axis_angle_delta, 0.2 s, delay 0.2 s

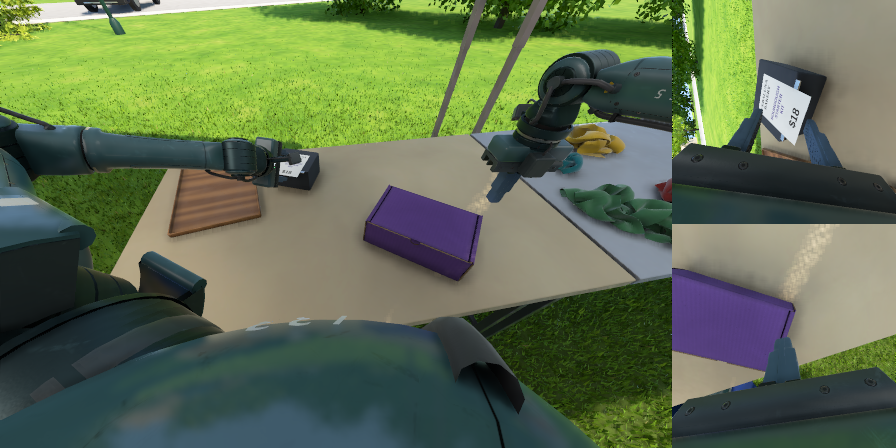R 556 -109 163, 0 0 -100, 44 -90 0, 0. L 523 404 100, 77 16 -62, -60 -12 -79, 57. Base. Head 26 49. Camera 100 34 470, 59 29 -75, 44 -90 0

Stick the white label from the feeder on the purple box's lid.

right position: 0.0 0.0 0.0; gripper: 0.1
left position: 0.8 0.1 -0.6; rotation: -0.92 -0.39 -0.08 0.2
base: 0.0 0.0 0.0
